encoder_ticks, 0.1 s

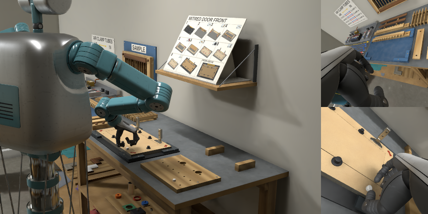R joints 55 39 -103 123 17 -103 132, 327 -190 20, -1 1 -100, 78 -63 -2, 12, tips 18 28 107, 17 66 108, 7 43 74. L joints 23 80 -3 136 62 -93 62, 382 382 316, 0 0 -100, -94 -34 0, 21, tips 16 -22 106, 17 -72 108, 7 -44 74. Torso joints 422. Base. Camera -1090 -1182 656, 84 49 -25, 50 -87 0
2673,2490,872,3449,2242,881,3549,12,18,28,107,17,66,108,7,43,74,2313,2963,2020,3591,2758,988,2753,21,16,-22,106,17,-72,108,7,-44,74,422,0,0,2048

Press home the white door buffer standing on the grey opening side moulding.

2679,2494,881,3465,2252,868,3544,12,18,28,106,17,66,108,7,43,74,2313,2963,2019,3591,2758,988,2753,21,16,-22,106,16,-72,108,7,-44,74,422,0,0,2048
